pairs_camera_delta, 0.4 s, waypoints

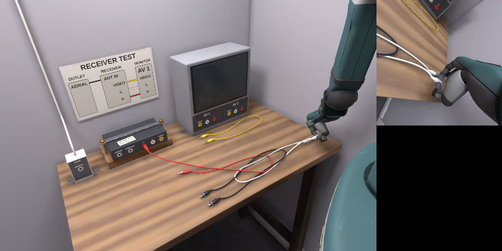R 452 46 885, 32 83 45, -8 -45 89, 0, tips 18 36 105, 19 56 108, 6 45 63. Camera 568, -8 -85 -52

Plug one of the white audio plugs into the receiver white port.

position x=-29 y=-17 z=+3 rotation rx=-15.8 ry=-22.6 rz=-33.4 grip=+1 thumb thumb_x=+1 thumb_y=+9 thumb_z=-4 index index_x=+2 index_y=-12 index_z=-7 middle middle_x=+0 middle_y=+0 middle_z=-1
